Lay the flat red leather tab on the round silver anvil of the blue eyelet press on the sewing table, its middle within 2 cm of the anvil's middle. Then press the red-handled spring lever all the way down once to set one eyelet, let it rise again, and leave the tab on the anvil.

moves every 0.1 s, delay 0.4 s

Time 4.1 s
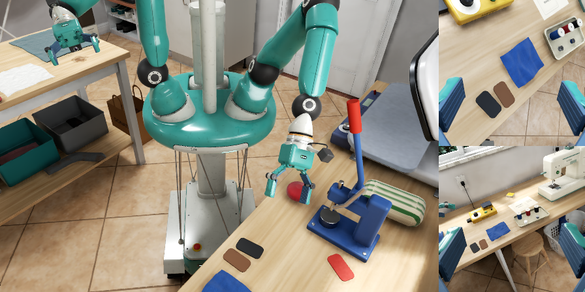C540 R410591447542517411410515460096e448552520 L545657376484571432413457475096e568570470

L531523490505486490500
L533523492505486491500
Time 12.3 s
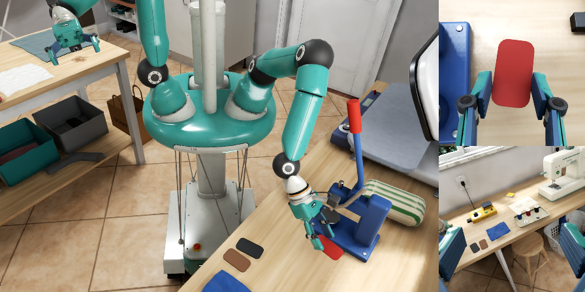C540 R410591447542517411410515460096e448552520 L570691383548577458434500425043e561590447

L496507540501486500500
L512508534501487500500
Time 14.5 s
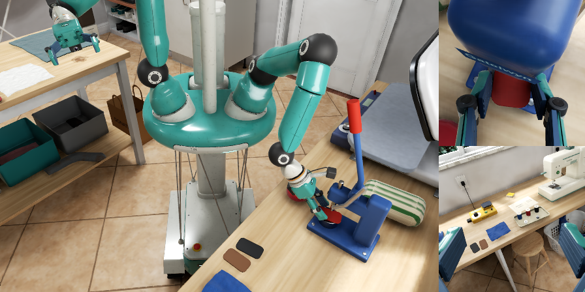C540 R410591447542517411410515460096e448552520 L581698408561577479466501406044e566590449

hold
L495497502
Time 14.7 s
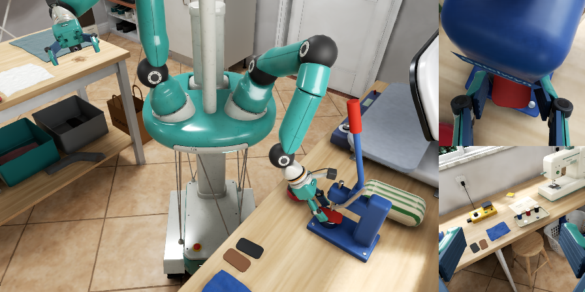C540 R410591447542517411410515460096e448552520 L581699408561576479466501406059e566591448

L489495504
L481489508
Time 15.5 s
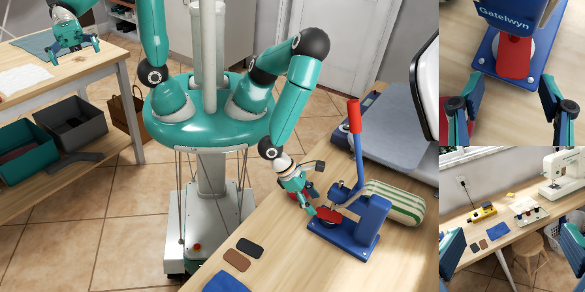C540 R410591447542517411410515460096e448552520 L570691413561576478465501406058e559583451

L494449508500502500493
L499448505500502499500
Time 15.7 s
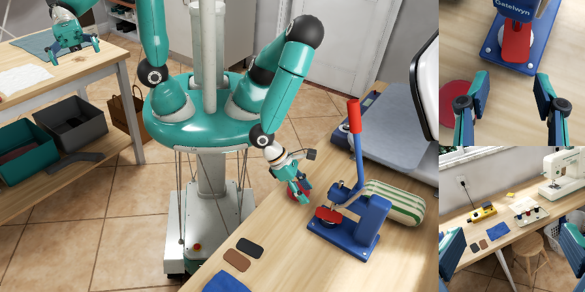C540 R410591447542517411410515460096e448552520 L564682417561576476464500407045e555576457

L503447504500502499492
L505447502
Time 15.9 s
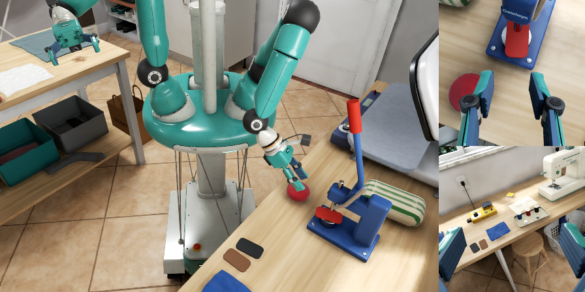C540 R410591447542517411410515460096e448552520 L561672420561575475462500407038e554569465

L505447502500501499492
L504448502499502499500
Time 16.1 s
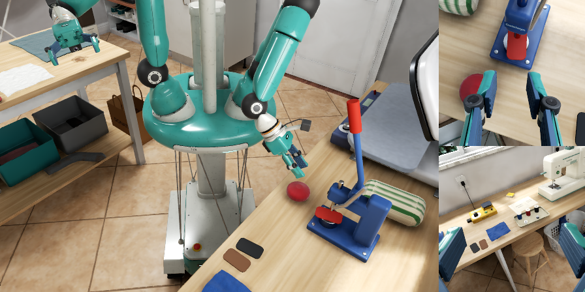C540 R410591447542517411410515460096e448552520 L561660421560575474460500408032e556564474

L505448502499502499493
L505448503500502499500
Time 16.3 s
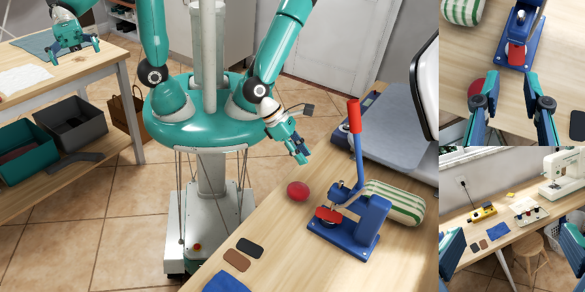C540 R410591447542517411410515460096e448552520 L562649421560575473459500409025e559560483

L505448503500502499494
L505448502500502498500
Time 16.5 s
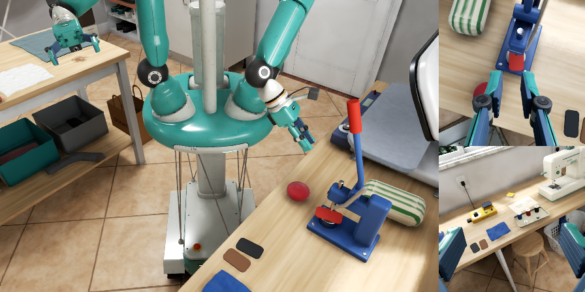C540 R410591447542517411410515460096e448552520 L563637422560575471458499409019e561557491

L505448501499502498492
L510451497
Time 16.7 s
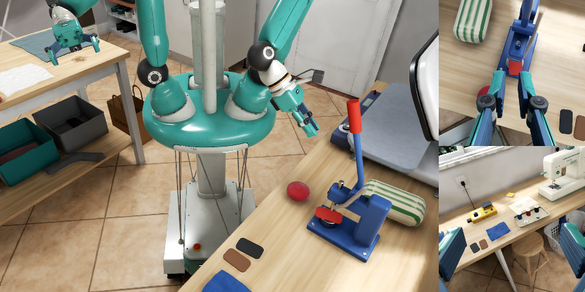C540 R410591447542517411410515460096e448552520 L564626423560574470456499410013e563556498

L516457492499501499500
L523471484500502499500
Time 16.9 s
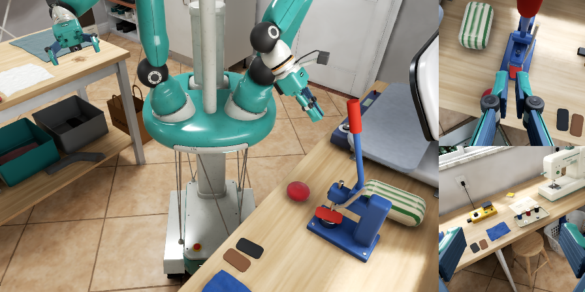C540 R410591447542517411410515460096e448552520 L565615423560574469454500411007e564556502

L528483477500502499500
L530494475499502498500
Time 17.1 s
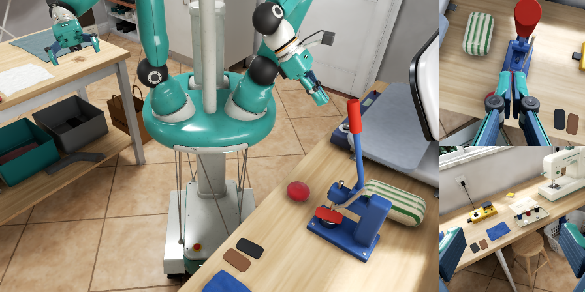C540 R410591447542517411410515460096e448552520 L567604423560573468453499411000e565556505

L529503477
L524510482499501499500
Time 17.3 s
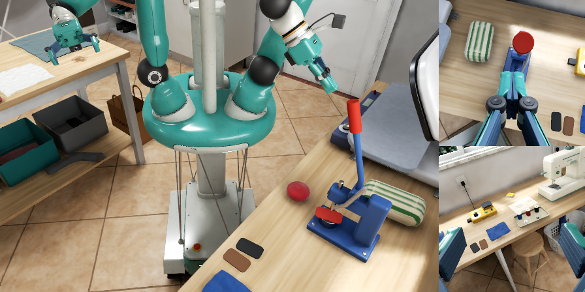C540 R410591447542517411410515460096e448552520 L571597420560573467452500412000e566556505

L518514486
L513513491
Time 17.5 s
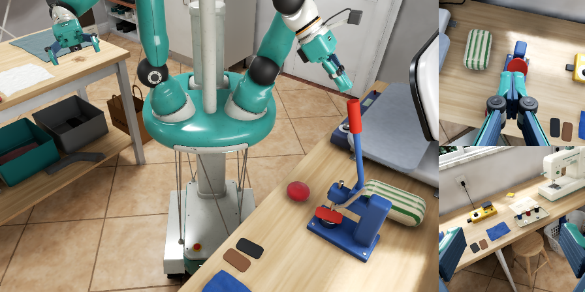C540 R410591447542517411410515460096e448552520 L578595414560573466451500413000e566556502

L508510495
L504505498
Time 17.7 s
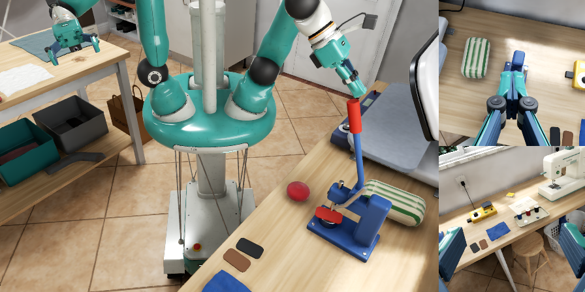C540 R410591447542517411410515460096e448552520 L584597410560572466450500413000e566557500

hold
hold
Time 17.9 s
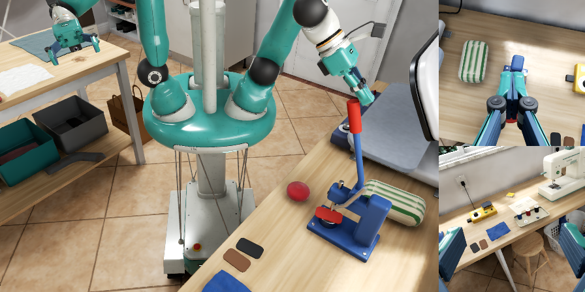C540 R410591447542517411410515460096e448552520 L587601408560572465450500413000e567557499

hold
L496501502
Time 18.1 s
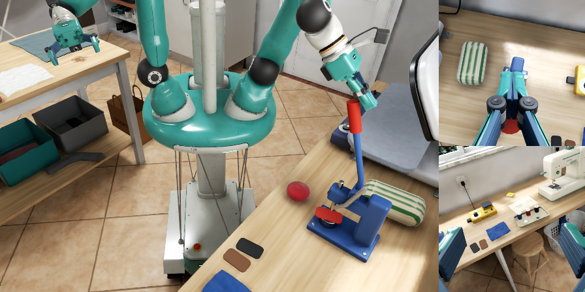C540 R410591447542517411410515460096e448552520 L588602407560572465450500413000e567557498

L491503506501500501500
L484506512
L477510517501500502500
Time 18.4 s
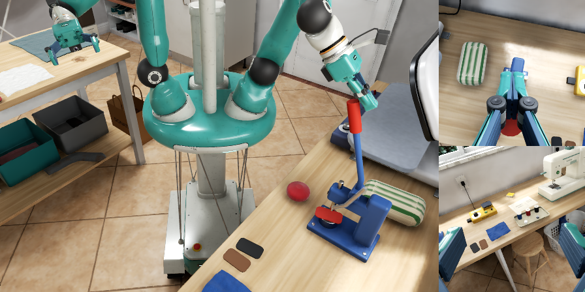C540 R410591447542517411410515460096e448552520 L588602407560572465450500413000e567557498

L470517523502500503500
L465522527502500503500
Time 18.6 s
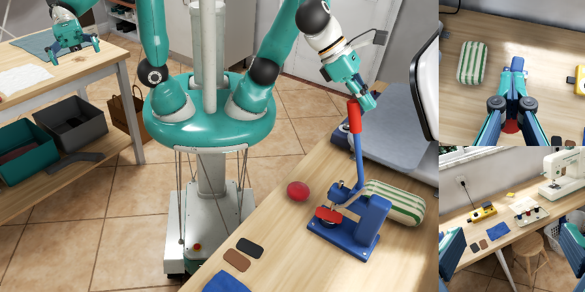C540 R410591447542517411410515460096e448552520 L586603408560572465450500413000e567557499

L464527527502500504500
L466530526503500504500
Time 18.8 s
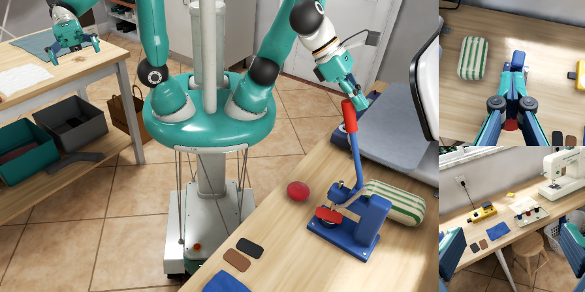C540 R410591447542517411410515460096e448552520 L581605412559573466450500413000e567557501

L469534524503500504500
L471537523503500504500
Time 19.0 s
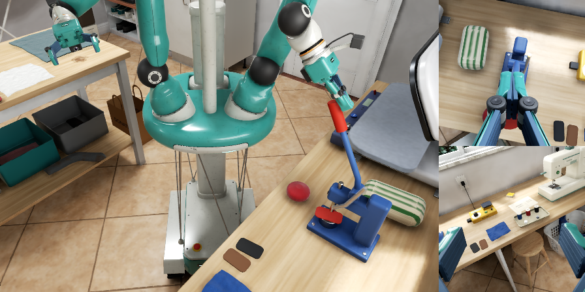C540 R410591447542517411410515460096e448552520 L574610418557575467450500413000e567556504

L476538520503500504500
L481536516502499504500
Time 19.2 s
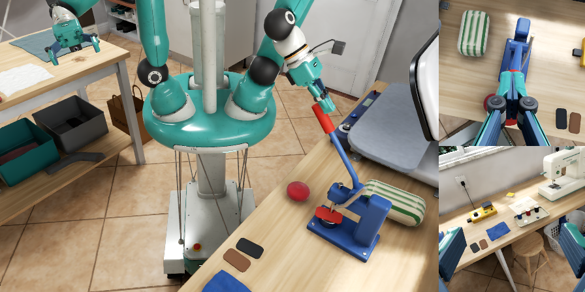C540 R410591447542517411410515460096e448552520 L566617424555577468450500413000e566556505

L486531511502499504500
L490527508
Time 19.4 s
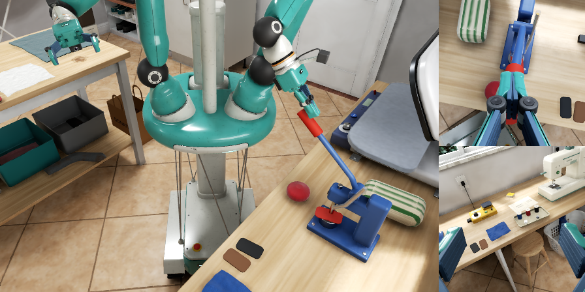C540 R410591447542517411410515460096e448552520 L560625429553579469450500414000e565556504

L491526507
L492525506
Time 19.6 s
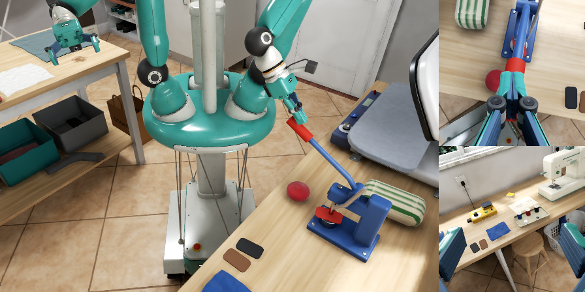C540 R410591447542517411410515460096e448552520 L556633432552580470450500413000e564556502

L494522505
L495520504
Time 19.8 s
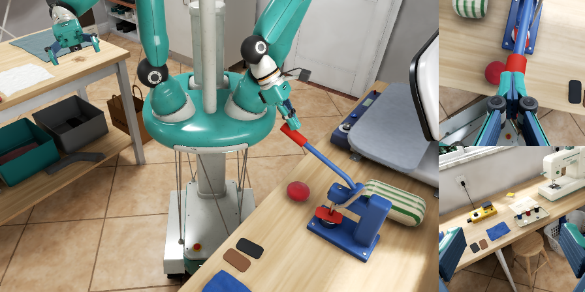C540 R410591447542517411410515460096e448552520 L554639434551581471451500413000e563556500

hold
L496518503504501504500
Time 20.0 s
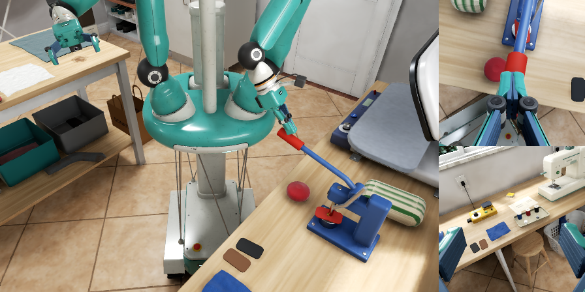C540 R410591447542517411410515460096e448552520 L552643435552580470451499413000e561556498

hold
hold
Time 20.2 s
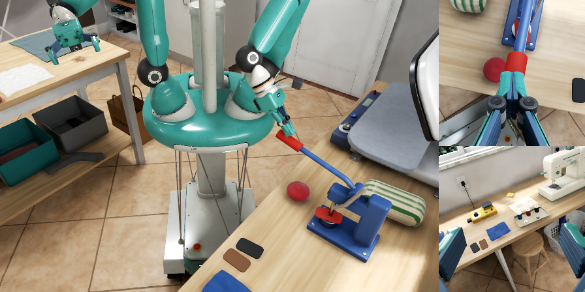C540 R410591447542517411410515460096e448552520 L552643435553579469451498413000e560556497

L497513502
L499507501
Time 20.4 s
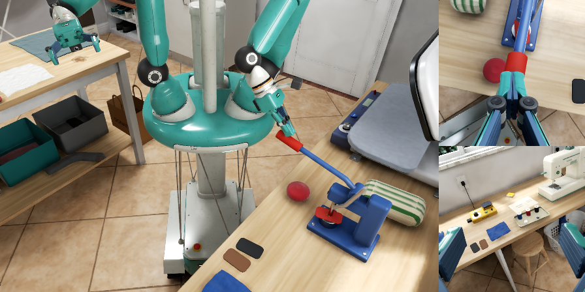C540 R410591447542517411410515460096e448552520 L552643435553579469450499413000e560556497

L501497499
L505485496
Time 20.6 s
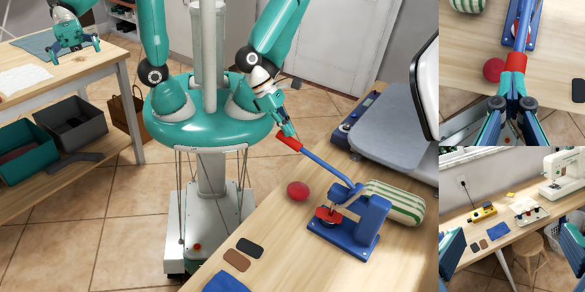C540 R410591447542517411410515460096e448552520 L552643436552579468450498413000e560556497

L511471491501500500500
L516461486499500498500
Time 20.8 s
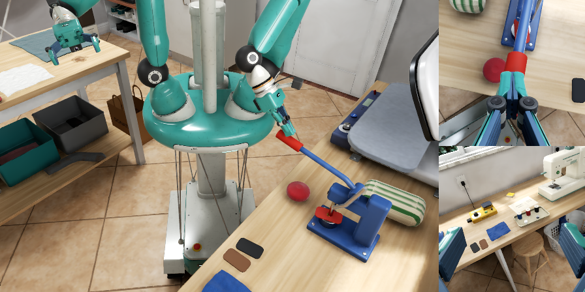C540 R410591447542517411410515460096e448552520 L552643435552580469450499413000e561556498

L521459482498500497500
L525459479498500497500
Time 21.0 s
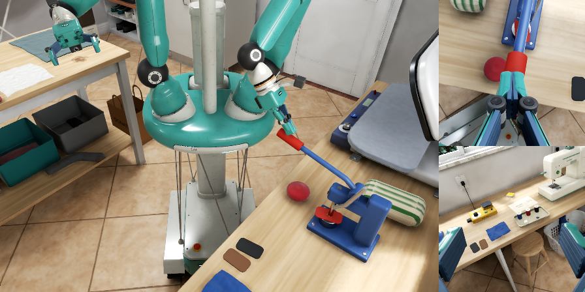C540 R410591447542517411410515460096e448553520 L553639434550581471450500413000e563556500

L529461476497500496500
L531463475497500496500
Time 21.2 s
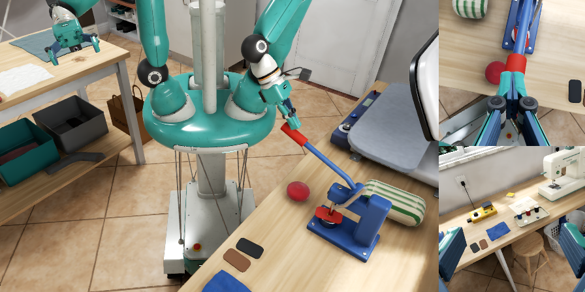C540 R410591447542517411410515460096e448553520 L556631432551581471450500413000e564556503

L533467474498500496500
L535471474498500496500
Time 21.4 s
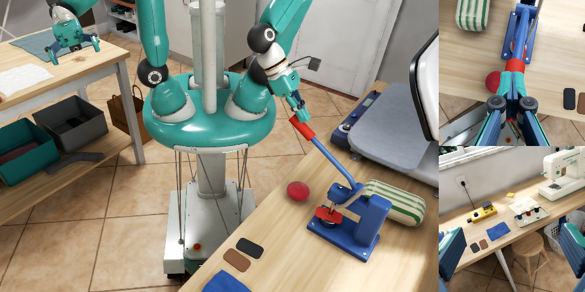C540 R410591447542517411410515460096e448552520 L562623427553579470450500413000e566556504

L532477476498500496500
L528481479498500496500
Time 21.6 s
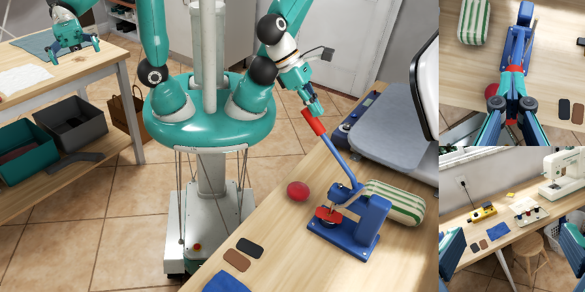C540 R410591447542517411410515460096e448552520 L568615422555577468450500413000e566556504

L523485483498500497500
L518486487
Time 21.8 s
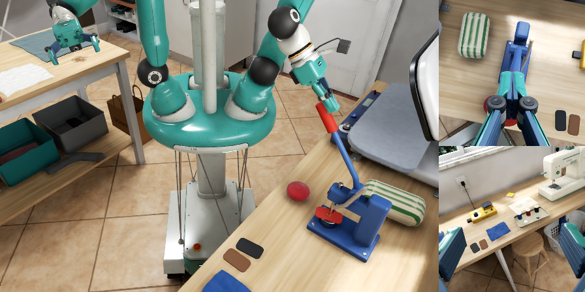C540 R410591447542517411410515460096e448552520 L575609416557575467450500413000e566556502

L509485494
L498483502499500499512
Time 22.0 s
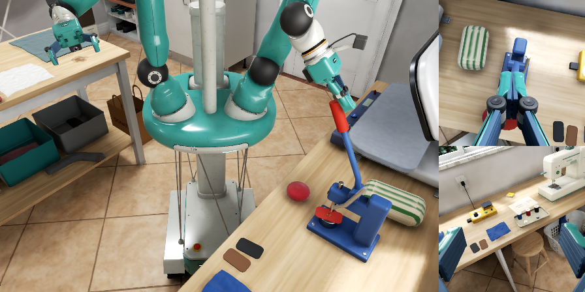C540 R410591447542517411410515460096e448552520 L581606411559574467450500413000e567557500

L487480510
L479480517500500499540
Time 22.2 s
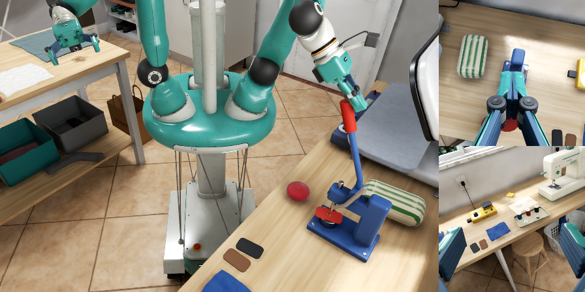C540 R410591447542517411410515460096e448552520 L585603408559573466450500413000e567557498

L472486523500500499540
L468493527500500500540
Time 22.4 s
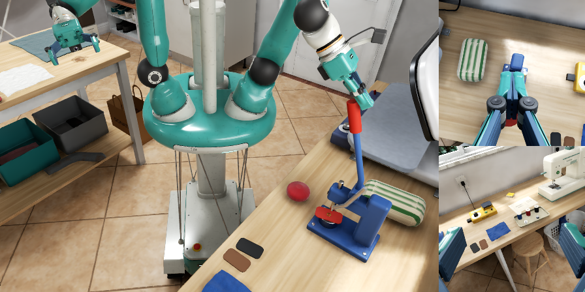C540 R410591447542517411410515460096e448552520 L585600408559573466450500413000e566557499

L470496526500500500540
L475497522500500500540
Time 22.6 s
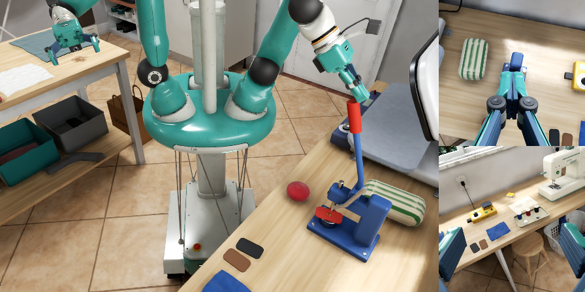C540 R410591447542517411410515460096e448552520 L580596412560572465450500413004e566556501

L483498515500499500540
L490499509501499500540
